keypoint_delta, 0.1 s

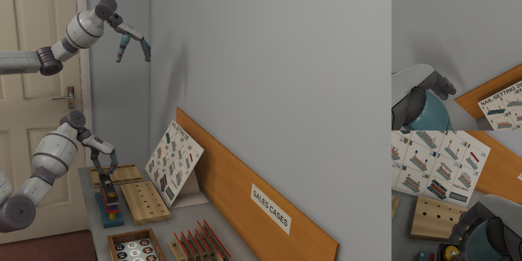R -363 741 1509, 1 100 0, 100 -1 -6, 11, tips 12 47 149, 34 79 154, 9 77 153. L -279 300 1806, 0 100 0, -89 0 -45, 119, tips 22 14 152, 30 -130 154, 6 -130 154. Base. Camera 888, 2 34 94, 100 -5 0

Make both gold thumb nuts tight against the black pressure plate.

R499503503468500494525500506t510478504i500507501m501509501 L500500502500500499500500499
